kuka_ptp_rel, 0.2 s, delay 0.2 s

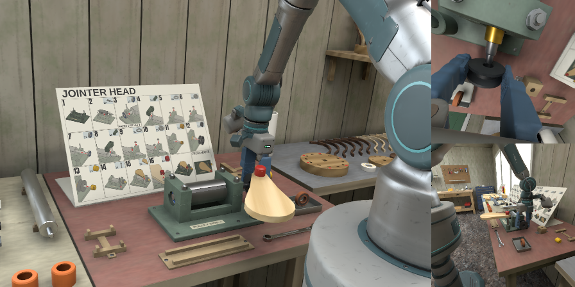R joints 14 52 97 2 28 77, 601 -140 853, 6 0 -100, 100 -4 6, 59. Torso joints 257. Base. Camera -233 518 1283, 80 -52 -30, -53 -85 8

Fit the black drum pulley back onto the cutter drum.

PTP_REL {A1 -0.49, A2 -0.11, A3 0.26, A4 -0.06, A5 -0.15, A6 0.53}
GRIP(46.3)
